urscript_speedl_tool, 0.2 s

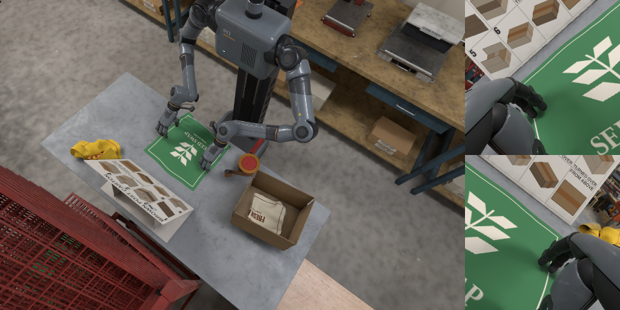R -243 1278 723, -1 100 -3, -65 -3 -76, 69, tips 16 4 123, 27 90 125, 6 90 125, -16 90 121. L -35 1279 554, -1 100 -2, 64 2 77, 70, tips 17 -3 124, 27 -90 125, 6 -90 125, -16 -90 121. Base. Camera 1299, 6 91 42, 100 -7 0

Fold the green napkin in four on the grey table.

speedl(in_tool([0.001, -0.001, 0.010, 0.00, 0.00, 0.00]), a=5) # right
rq_move(70) # right
set_thumb([0.000, 0.000, 0.000]) # right
set_index([0.000, 0.000, 0.000]) # right
set_middle([0.000, 0.000, 0.000]) # right
set_ring([0.000, 0.000, 0.000]) # right
speedl(in_tool([-0.002, 0.001, 0.008, 0.00, 0.00, 0.00]), a=5) # left
rq_move(69) # left
set_thumb([0.000, 0.000, 0.000]) # left
set_index([0.000, 0.000, 0.000]) # left
set_middle([0.000, 0.000, 0.000]) # left
set_ring([0.000, 0.000, 0.000]) # left
set_base([0.000, 0.000, 0.00])
